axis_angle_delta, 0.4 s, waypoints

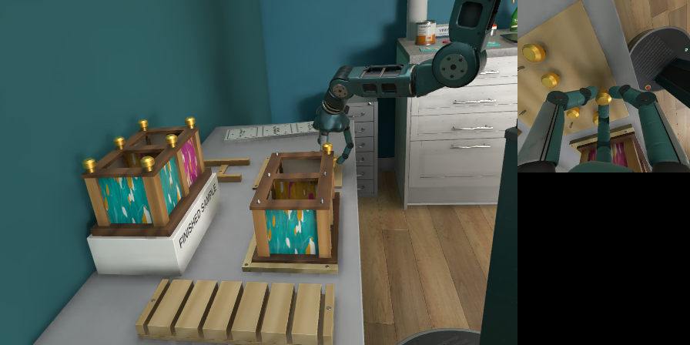R 422 169 46, 1 0 -100, -100 -6 -1, 20, tips 0 -19 152, 16 9 152, -15 9 153. Base. Camera -560 735 525, 86 -30 -40, -37 -92 -11

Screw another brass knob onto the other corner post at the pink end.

position: -2.3 6.2 6.0; rotation: -0.03 -0.01 1.00 12.0; gripper: 0.5; thumb: 0.0 0.8 -0.4; index: -1.2 -0.7 -0.6; middle: 1.2 -0.6 -0.6
base: 0.0 0.0 0.0
